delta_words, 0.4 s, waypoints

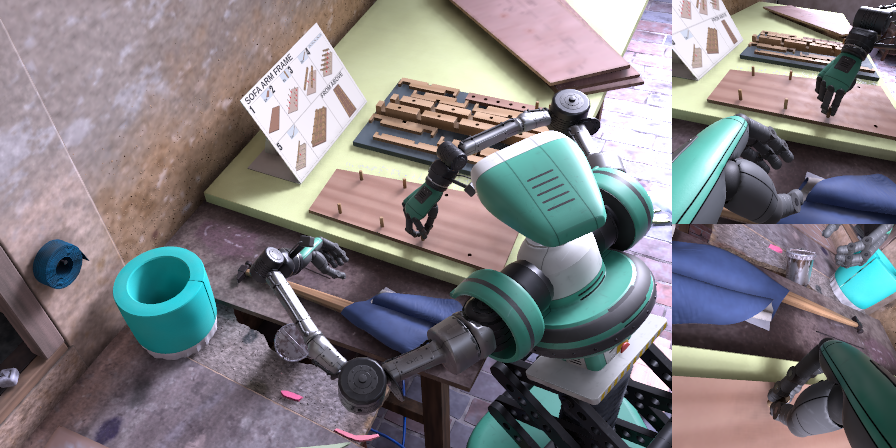R 62 1366 1279, 0 100 1, -85 0 -52, 0, tips 14 38 124, 23 49 125, 6 55 126, -10 42 59, -21 40 54. L -142 1273 1105, 66 75 -4, -4 -1 -100, 31, tips 15 -24 124, 22 -70 126, 4 -70 125, -13 -71 121, -27 -72 109. Base. Camera 1445, -9 71 70, 99 12 0

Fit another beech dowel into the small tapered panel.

R right 0 open 3t500496499i501504501m500502500r500500500l500500500 L open 1t500500500m500500500r500499500l500500500 B500500500
